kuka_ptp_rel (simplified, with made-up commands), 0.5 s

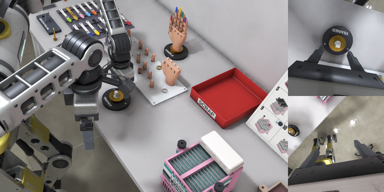R joints -6 123 37 121 -48 95 -135, 296 -274 1157, 0 0 -100, 0 -100 0, 110. L joints 94 37 -114 111 -95 69 -77, 390 131 858, 0 0 -100, -47 88 0, 74. Torso joints 408. Base. Camera 334 -767 1758, 11 68 -72, 99 -10 6

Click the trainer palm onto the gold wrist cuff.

R: PTP_REL {A1 0.20, A2 0.34, A3 0.32, A4 -0.71, A5 0.52, A6 0.58, A7 -0.27}
L: PTP_REL {A1 4.23, A2 -1.49, A3 2.49, A4 -18.17, A5 10.66, A6 4.68, A7 20.34}
L: GRIP(47.6)
SET_torso({t1 -4.7})
